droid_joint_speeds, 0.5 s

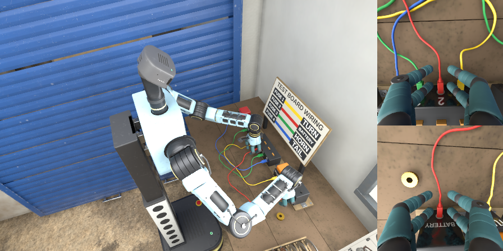R joints 18 39 -26 89 46 -88 -68, 468 -306 855, 3 7 -100, 5 100 7, 27, tips 18 -21 131, 19 21 131, -19 21 131, -19 -21 131. L joints 41 -3 -50 58 29 -90 -55, 498 8 852, -1 1 -100, 13 99 0, 26, tips 18 21 131, 19 -21 131, -19 -21 131, -19 21 131. Torso joints 805. Base. Camera 11 -684 1922, 15 69 -71, 93 -34 -14

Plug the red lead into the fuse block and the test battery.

[-0.38, 0.14, 0.10, 0.89, -0.04, -0.24, 0.45, 0.77, 0.000, 0.000, 0.000, 0.000, 0.000, 0.000, 0.000, 0.000, 0.000, 0.000, 0.000, 0.000, -0.27, 0.30, 0.00, 0.93, -0.03, -0.36, 0.26, 0.76, 0.000, 0.000, 0.000, 0.000, 0.000, 0.000, 0.000, 0.000, 0.000, 0.000, 0.000, 0.000, 0.001, 0.000, 0.000, 0.000]
